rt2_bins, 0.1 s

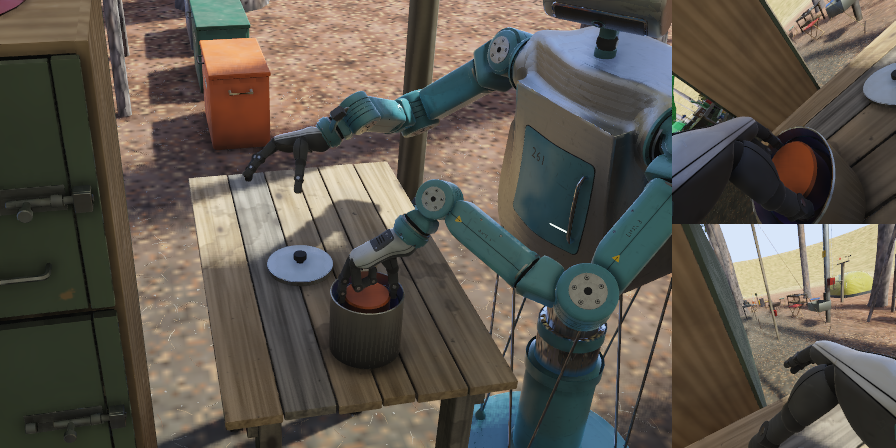R 580 -300 203, 64 45 -62, 57 -82 0, 96, tips 15 -12 123, 21 105 125, 4 106 125. L 531 14 120, 4 -2 -100, -98 21 -4, 54, tips 15 0 125, 15 -93 126, 6 -45 62. Base. Camera 1117 1037 992, -39 -76 -53, -90 44 2

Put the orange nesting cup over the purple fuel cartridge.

0 128 128 128 128 128 128 0 128 128 128 128 128 128 128 128 128 128 128 128 128 128 128 115 128 138 127 128 119 127 128 128 128 128 128 128
